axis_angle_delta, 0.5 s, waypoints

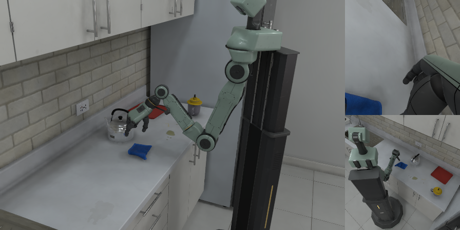R 501 -273 1050, 8 -34 -94, 97 23 0, 56, tips 20 5 149, 20 108 150, 8 52 90, -13 49 80. Base. Camera 938 1305 1832, -35 -85 -39, -93 36 4

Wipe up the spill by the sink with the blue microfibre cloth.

position: 0.0 0.0 0.2; rotation: -0.02 0.00 1.00 0.4; gripper: 6.5; thumb: 0.0 -0.6 0.0; index: 0.0 0.5 0.0; middle: 0.0 0.0 0.0; ring: 0.0 0.0 0.0
base: 0.0 0.0 0.1
